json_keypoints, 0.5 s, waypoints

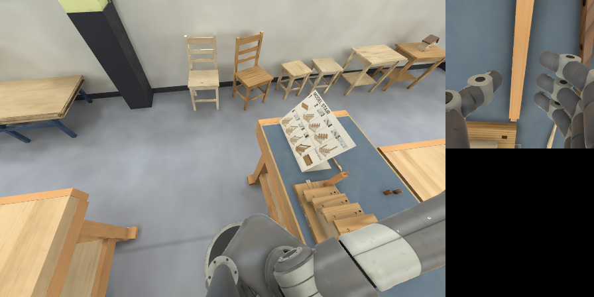R 553 -436 94, -3 1 -100, -66 -75 1, 42, tips 0 -34 176, 30 31 178, 0 31 178, -30 31 178. Base. Camera -5 199 867, 42 33 -84, 62 -78 0
{"arm": {"points": [557.3, -437.3, 213.8, 573.8, -412.3, 93.5, 532.9, -458.8, 94.2], "thumb": [0.0, -33.9, 175.9], "index": [30.3, 31.2, 178.0], "middle": [0.0, 31.4, 177.9], "ring": [-30.3, 31.4, 178.1]}, "base": [0.0, 0.0, 0.000]}

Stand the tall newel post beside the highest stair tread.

{"arm": {"points": [555.1, -440.5, 144.6, 576.3, -417.4, 24.7, 533.9, -462.4, 24.5], "thumb": [0.0, -34.0, 175.8], "index": [30.3, 30.9, 177.9], "middle": [0.0, 31.2, 177.9], "ring": [-30.3, 30.6, 178.0]}, "base": [0.2, 0.0, 0.000]}
